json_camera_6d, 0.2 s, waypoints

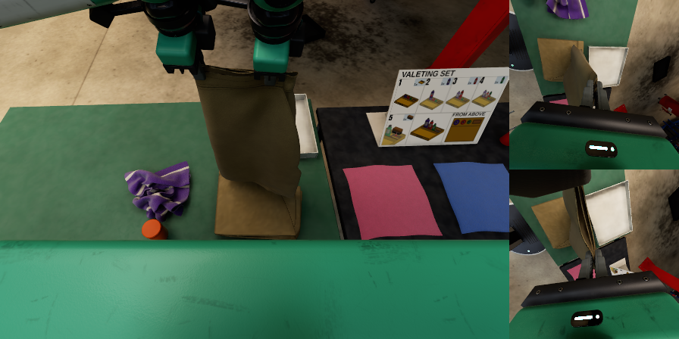R 30 -175 440, 3 19 98, 10 -98 18, 6. L -103 -186 444, 3 19 98, 8 -98 19, 5. Base. Head 0 60. Camera 1602, 0 -49 -87
{"right": {"position": [0.030, -0.175, 0.440], "rotation": [-0.995, -0.093, 0.045, 0.100, -0.978, 0.183], "gripper": 0.006}, "left": {"position": [-0.103, -0.186, 0.444], "rotation": [-0.997, -0.069, 0.045, 0.076, -0.979, 0.187], "gripper": 0.005}, "base": [0.000, 0.000, 0.000], "head": [0.000, 1.050]}

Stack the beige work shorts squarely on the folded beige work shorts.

{"right": {"position": [0.030, -0.194, 0.449], "rotation": [-0.994, -0.101, 0.048, 0.108, -0.981, 0.159], "gripper": 0.005}, "left": {"position": [-0.103, -0.207, 0.454], "rotation": [-0.996, -0.077, 0.046, 0.084, -0.982, 0.167], "gripper": 0.003}, "base": [0.000, 0.000, 0.000], "head": [0.000, 1.050]}
